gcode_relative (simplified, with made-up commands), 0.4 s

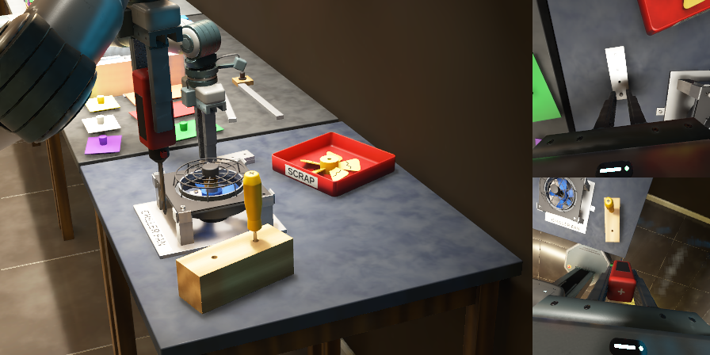R 367 -333 357, 1 0 -100, 17 -99 0, 42. L 594 229 36, 1 0 -100, 12 -99 0, 23. Base. Camera 135 -1433 777, 30 85 -42, 94 -35 -3

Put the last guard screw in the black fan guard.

T1 G91 G1 X0.0 Y0.0 Z0.0 A0.0 B0.0 C0.0 S31.4
T2 G91 G1 X-0.4 Y-0.1 Z1.7 A0.0 B0.0 C0.0 S0.2
